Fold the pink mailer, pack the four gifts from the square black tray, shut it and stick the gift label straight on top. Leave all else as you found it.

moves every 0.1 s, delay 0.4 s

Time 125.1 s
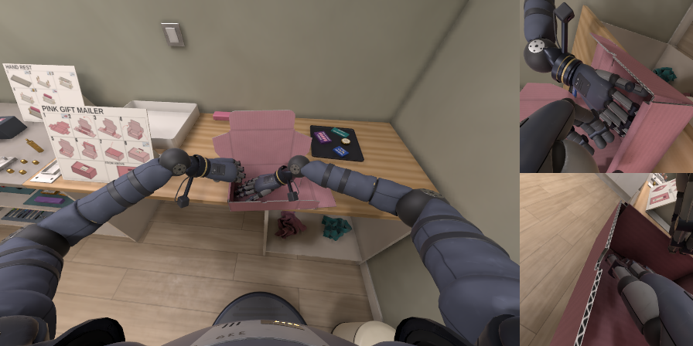C549 R504648345495600501400495508031t556604575i527644596m504656599r481648594l460620588e594589301 L475620351506586550400503507035t515479624i521429625m506430625r487431621l472427610e388591282 E500549

Ri500499500r500497503
Ri500499500m500487513 L498501501
hold
Ri500500501m500487513
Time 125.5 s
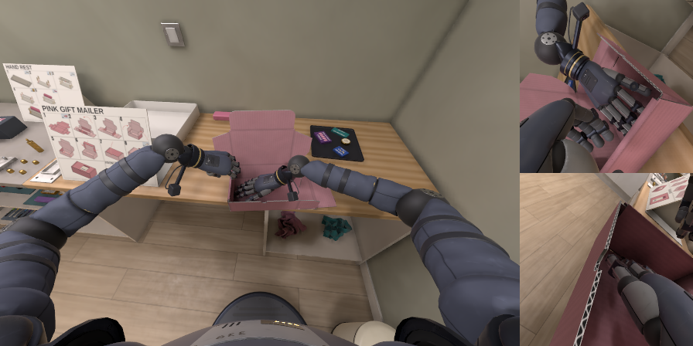C549 R504648346495600501400495508031t556604575i527643597m504655599r482648594l460620588e594589301 L470617351502590543400500504035t515479624i521428625m504428625r487428621l472425610e387588284 E500549

Rl500502497
Rm500487514 L500501501
Ri499500500m500486514 L500502502
Ri500500499
hold
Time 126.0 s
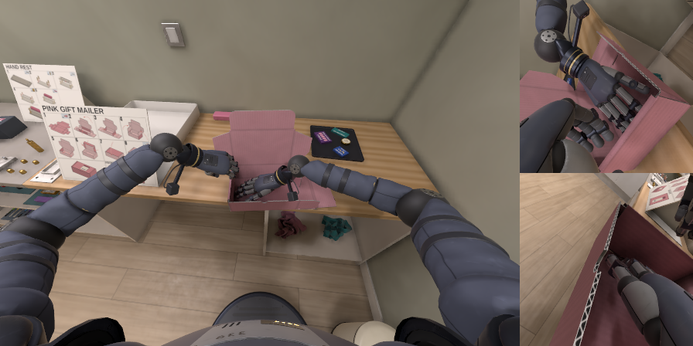C549 R504648346495600501400495508030t556604575i527643597m504655600r482645597l460621588e594589301 L469617351501591542400500504035t515479624i521428625m504428625r487428621l472425610e387587284 E500549

Rm500486514
Rm500485514
L499502501500499500500
L497505501500496500500
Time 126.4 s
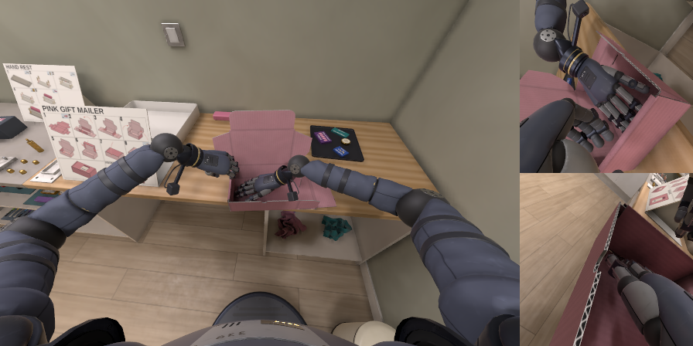C549 R504648346495600501400495508030t556604575i526643597m504654601r482645597l461620588e594589301 L470618351501591542400500504035t515479624i521428625m504428625r487428621l472425610e387587284 E500549

L496507501500495500500
Rm500485515 L497509502500496500500
L498510502
L498512501500499500500
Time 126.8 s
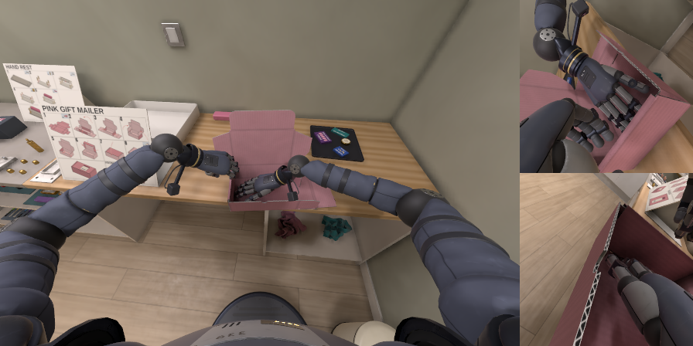C549 R504648346495600501400495508030t556604575i527643597m504654601r482645597l461620588e594589301 L469619351500591542400500501035t515479624i521428625m504428625r487428621l472425610e387588283 E500549

L497515501
Rm500486514 L498515501i501495501
L500513501i501492502
Rm501486513 Li502490502
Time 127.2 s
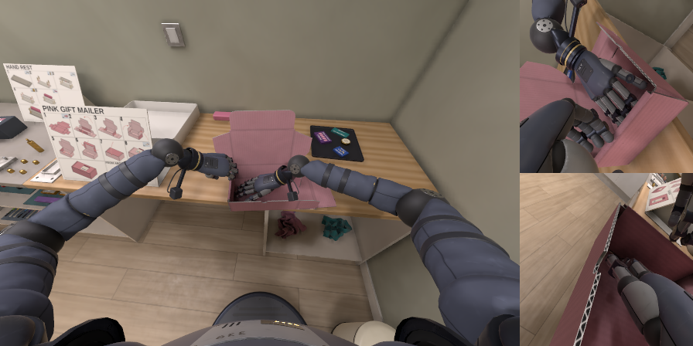C548 R504648346495600501400495508030t556604575i527643597m504654601r482645597l461620588e594589302 L468621352499590543400500497033t515479624i520432624m504428625r487428621l472425610e386589282 E500549

Rm501487513 Li502488503
Rm502487513 L500509501i502486503
Rm502486513 L501507501i503484503
Rm502487512 L502504501i503483503
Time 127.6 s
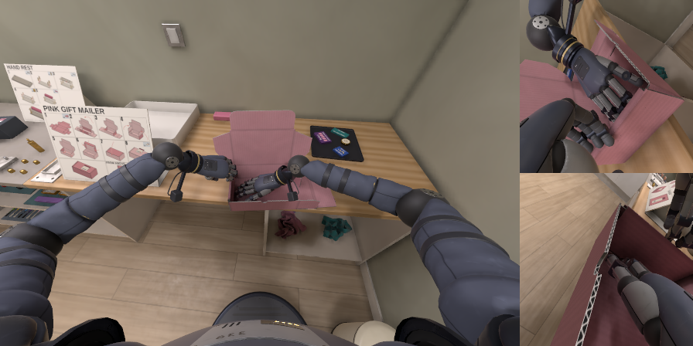C548 R504648346495600501400495508030t556604575i527643597m503654602r482645597l461620588e594589302 L468623352500590544400501497031t515479624i520436623m504429625r487428621l472425610e386590282 E500549

L503502501i503482503
Rm501485513 L503502500i503482502
Rm501485514 Li502481502
Li502481501
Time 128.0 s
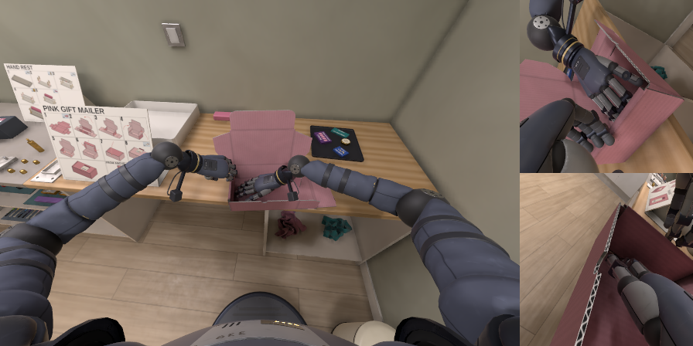C548 R504648346495600501400495508030t556604575i527643597m504654601r482645597l461620588e594589302 L467622352499590543400501497032t515479624i521434624m504428625r487428621l472425610e386589281 E500549

Rm500484514 Li502480501
L504501500i501480501
Rm500484515 L503496499i501480501
Rm500483515 L501491499i501481501
L500489500
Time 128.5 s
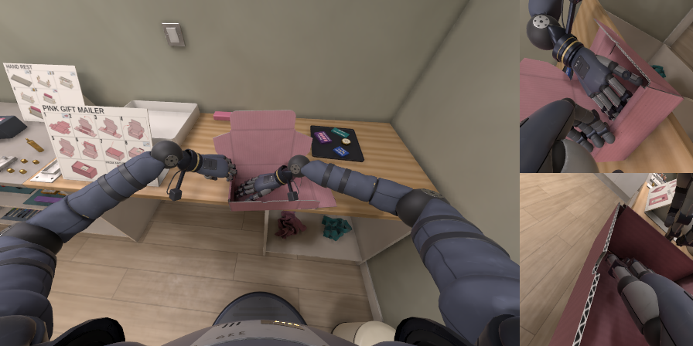C548 R504648346495600501400495508029t556604575i527643597m505653602r482645597l461621588e595589302 L467622352498590543400500496034t515479624i522431625m504428625r487428621l472425610e386589281 E500549

Rm500485514 L500492501i500490500
L501496502i499510499
L503499502i499515499
Rm500486514 L505501502i499514499
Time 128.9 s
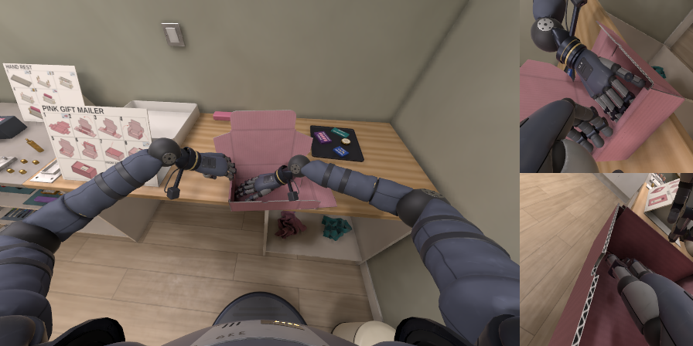C549 R504648346494600501400494508029t556604575i527643597m504652603r482645597l461621588e594589301 L467619351498590543400500497042t515479624i522416626m504428625r487428621l472425610e385588282 E500549

L505502502
hold
Rm500486513 Li500501500
Rm500487512 L499501501
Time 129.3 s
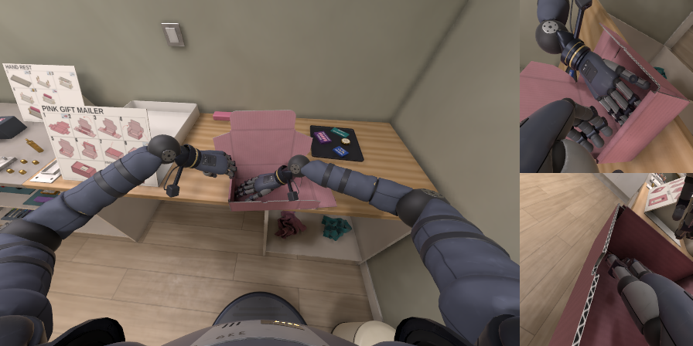C549 R504648346494600501400494508029t556604575i527643597m504653602r482645597l461621588e594589301 L468617352498591542400500497038t515479624i521423626m504428625r487428621l472425610e386587282 E500549

hold
Rm500487512 L500502501
L499505501
L499507501
L499509501
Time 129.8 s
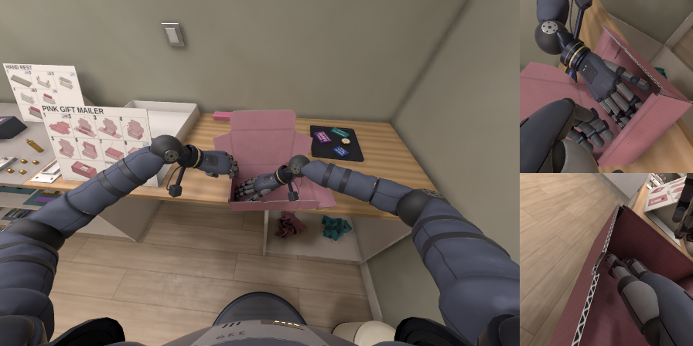C549 R504648346494600501400494508029t556604575i527643597m504653602r482645597l461621588e594589301 L469618352498590543400500497036t515479624i521428625m504428625r487428621l472425610e386588283 E500549

L499510501
L499512501
L498515501
L498516501i501496501
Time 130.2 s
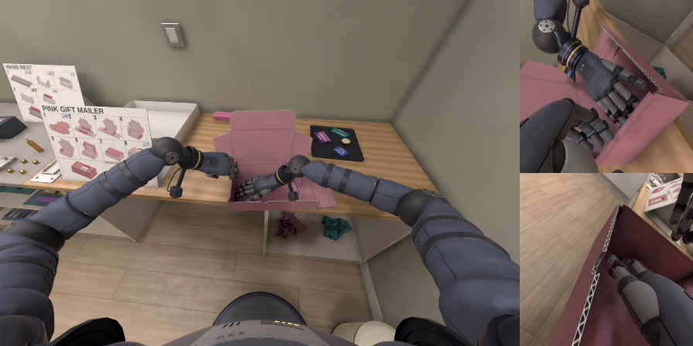C549 R504648346494600501400494508029t556604575i527643597m505653602r482645597l461621588e594589301 L469620352498590543400500497035t515479624i521428625m504428625r487428621l472425610e387589283 E500549

L499514501i501492502
Li502490503
Rm501488512 Li502488503
L499512501i503487503
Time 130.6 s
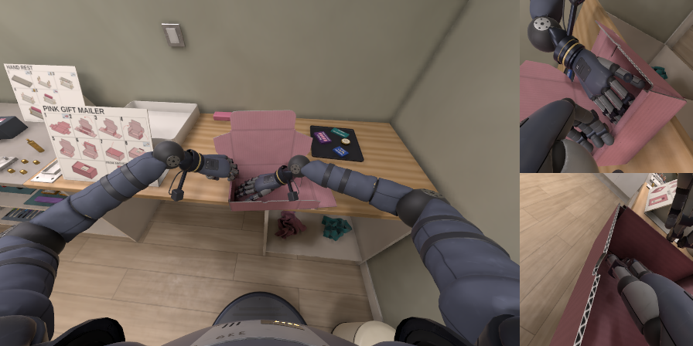C548 R504648346495600501400494508029t556604575i527643597m504653602r482645597l461621588e594589302 L469622352500590544400501497032t515478624i520435623m504428625r487428621l472425610e386590282 E500549

L499510501i503485503
Rm502488512 L500506501i503484503
L501504501i503483502
Rm501488511 Li503483502
Li503483502
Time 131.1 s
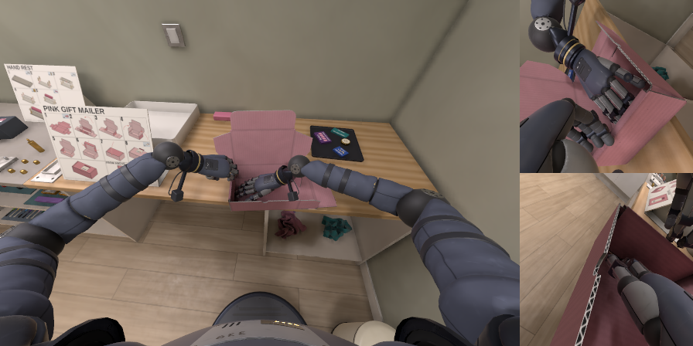C548 R504648346495600501400495508030t556604575i527643597m504653602r482645597l461621588e594589302 L468622352500590544400501497032t515478624i520434624m504428625r487428621l472425610e386590282 E500549

Li503482502
Li502482501
L502502500i502481501
L501495499
L501490499i502481501
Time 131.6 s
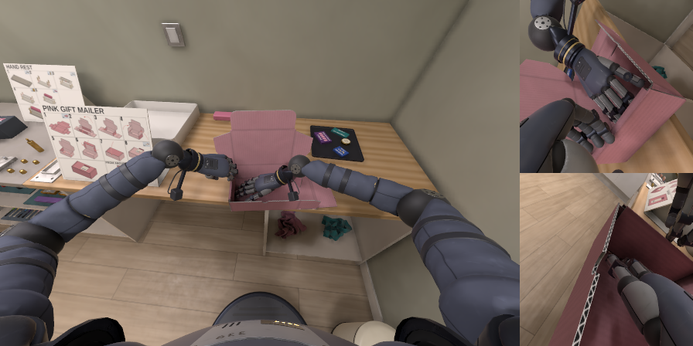C548 R504648346495600501400494508029t556604575i527643597m505653602r482645597l461621588e595589302 L468621352499590543400500497033t515478624i521432625m504428625r487428621l472425610e387589282 E500549

L502492500
Rm500488512 L502496501i499504500
L504499502i498513499
L504501502i498514499
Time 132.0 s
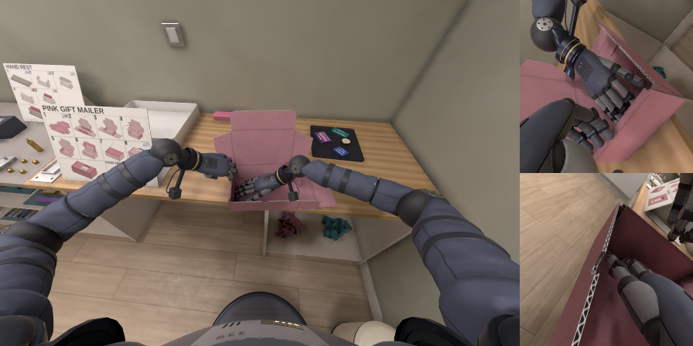C549 R504648346494600501400494508030t556604575i527643597m505653602r482645597l461621588e594589301 L468619351499590543400500497041t515478624i523417626m504428625r487428621l472425610e386588282 E500549

hold
L501501501
Li500502500
Rm500487513 Li500501500
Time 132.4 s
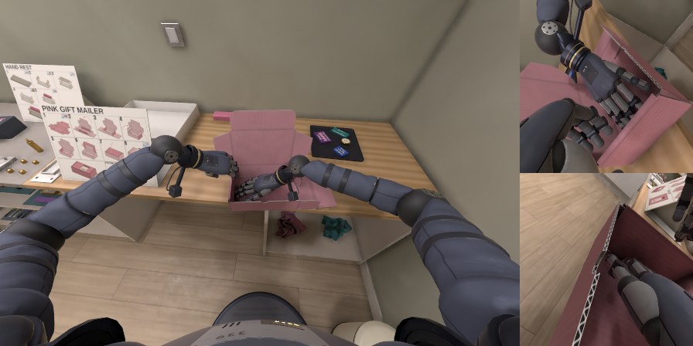C549 R504648346495600501400495508030t556604575i527643597m505654601r482645597l461621588e594589301 L469618352498590543400500497037t515479624i522424626m504428625r487428621l472425610e387588283 E500549

L499502501
L499504501
L499507501
L499508501
Rm499487513 L499510501
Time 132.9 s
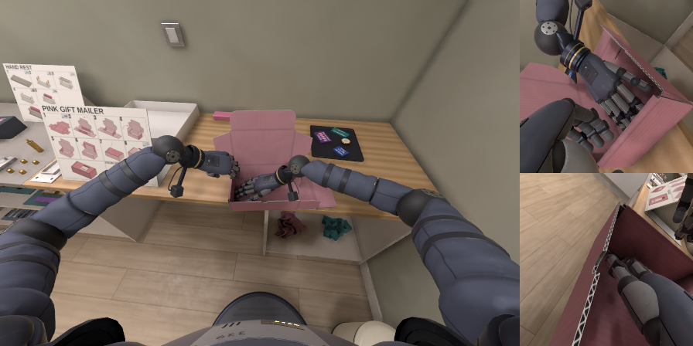C549 R504648346495600501400495508030t556604575i527643597m505654601r482645597l461621588e594589301 L470618352498590543400500497035t515479624i521428625m504428625r487428621l472425610e387588283 E500549

L499512501
L498513501
L497514501
L496512502
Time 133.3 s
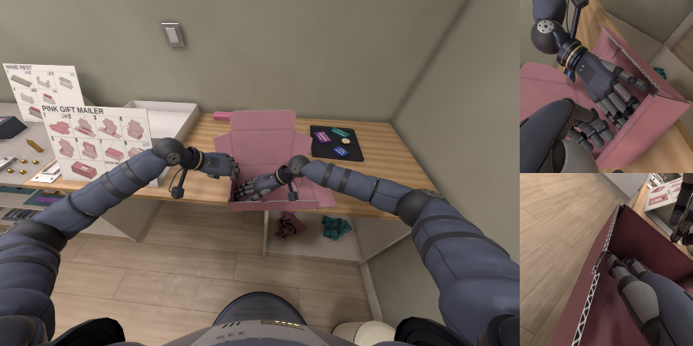C549 R504648346495600501400495508030t556604575i527643597m505653602r482645597l461621588e594589301 L470620352498590543400500497035t515478624i521428625m504428625r487428621l472425610e387589283 E500549

Rm501487513 Li500504500
Li500505500
L497506502
Rm501487513 L497503502i500506499
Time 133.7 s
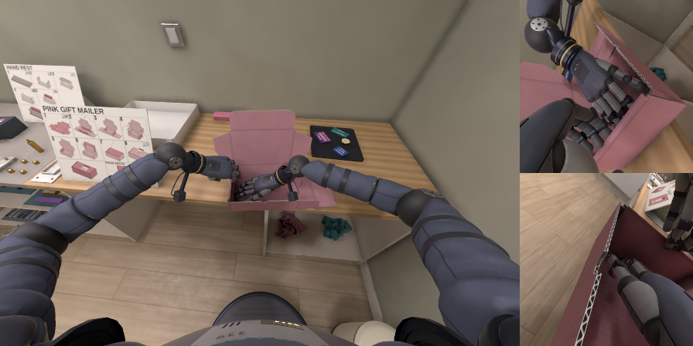C548 R504648346495600501400495508030t556604575i527643597m504654601r482645597l461621588e594589302 L470623352499590543400501497037t515478624i521425626m504428624r487428621l472425610e387591282 E500549

L497499502m501500502
L497498502i500506499
Rm501485514 Li499506499
L499499501i499506499
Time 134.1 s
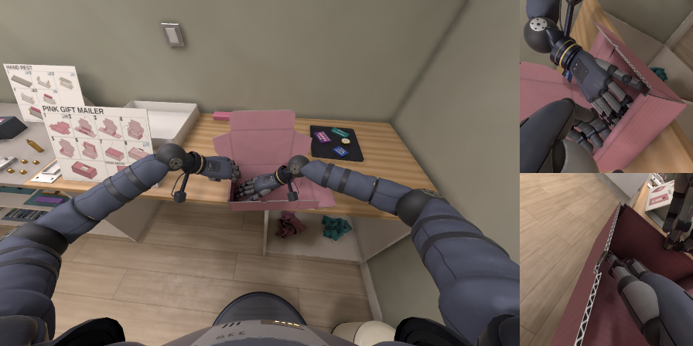C548 R504648346495600501400495508030t556604575i527643597m504654601r482645597l461621588e594589302 L470623352499590543400501497036t515478624i521426626m504428624r487428621l472425610e387590282 E500549

hold
Li500507499
Rm501484515 L499497501m500500499
L499490501
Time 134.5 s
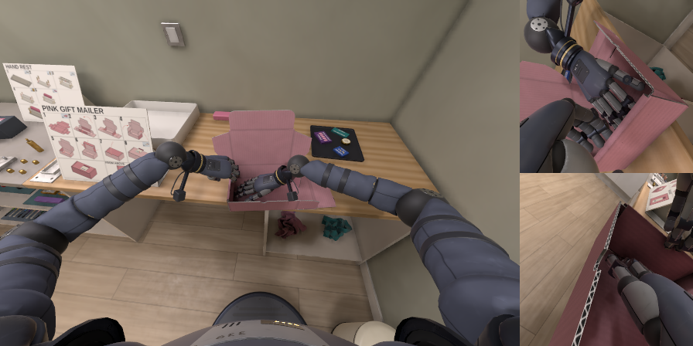C549 R503648345495600501400495508030t556604575i527643597m504655600r482645597l461621588e594589301 L470623351499591542400500497036t515478624i521426626m504428626r487428621l472425610e387590282 E500549

Rm500483516 L499486501i499506498
L499487501499500500500
L497490501494500498500i500497500
Rm501483516 L491492502486500495500i501495501
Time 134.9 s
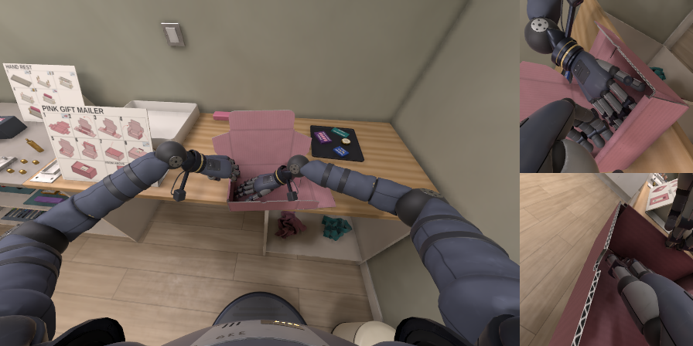C549 R503648345495600501400495508030t556604575i527643597m504655600r482645597l461621588e594589301 L470622351499591542400500497035t515478624i521428626m505428626r487428621l472425610e387590282 E500549

Rm501482516 L486495502481500493500
L485497501479500493500
Rm501482517 L488498501483500494500
Rm501482516 L494499501491500497500
